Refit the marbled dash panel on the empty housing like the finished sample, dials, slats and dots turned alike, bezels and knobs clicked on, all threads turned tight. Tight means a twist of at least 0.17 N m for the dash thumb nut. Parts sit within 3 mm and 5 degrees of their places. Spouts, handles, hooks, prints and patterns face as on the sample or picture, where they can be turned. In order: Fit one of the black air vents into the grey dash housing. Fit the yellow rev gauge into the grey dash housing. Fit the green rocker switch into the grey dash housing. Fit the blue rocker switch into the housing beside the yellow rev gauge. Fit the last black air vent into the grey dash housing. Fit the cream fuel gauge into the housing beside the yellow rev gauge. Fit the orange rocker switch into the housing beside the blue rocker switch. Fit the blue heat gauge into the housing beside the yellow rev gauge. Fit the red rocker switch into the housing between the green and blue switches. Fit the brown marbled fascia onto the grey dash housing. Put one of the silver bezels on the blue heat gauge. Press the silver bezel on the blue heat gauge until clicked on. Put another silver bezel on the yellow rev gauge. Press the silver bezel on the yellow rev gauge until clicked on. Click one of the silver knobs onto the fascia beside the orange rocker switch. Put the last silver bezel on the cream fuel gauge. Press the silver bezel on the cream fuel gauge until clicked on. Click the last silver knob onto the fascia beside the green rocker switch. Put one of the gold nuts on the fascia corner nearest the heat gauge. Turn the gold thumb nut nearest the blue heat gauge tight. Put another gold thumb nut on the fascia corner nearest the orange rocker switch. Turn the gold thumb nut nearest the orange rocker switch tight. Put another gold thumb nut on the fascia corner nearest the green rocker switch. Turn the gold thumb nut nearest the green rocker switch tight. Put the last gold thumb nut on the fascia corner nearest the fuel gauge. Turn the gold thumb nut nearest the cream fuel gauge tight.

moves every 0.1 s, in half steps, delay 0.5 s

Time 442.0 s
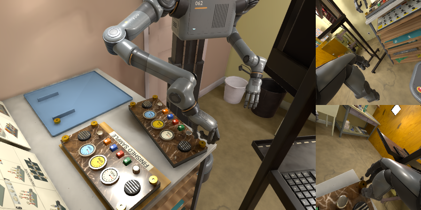C536 R546644393500600501594500465034t516521623i526572625m506572624r487540567e460575459 L631672494499600500527500596079t517502623i528406624m506405625r483404621e613594595

R500500500e557566537
R500502500e564560535
Re571554532
R500500500e575546531
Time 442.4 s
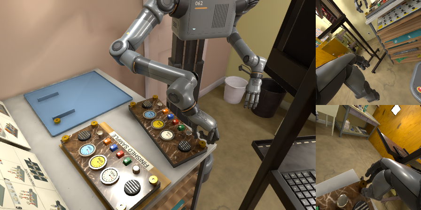C536 R546644393500600500593500465034t516521623i526572625m506572624r487540567e465591467 L631672494499600500527500596079t517502623i528406624m506405625r483404621e613594595

R500500500e555530520
R500500500e523512509
hold
hold
